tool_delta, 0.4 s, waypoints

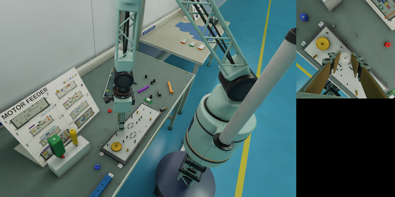R -45 813 639, 0 100 0, -16 0 99, 39. Base. Camera 1705, 9 68 73, 99 -13 0

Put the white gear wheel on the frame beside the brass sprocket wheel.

R493435511500500466495
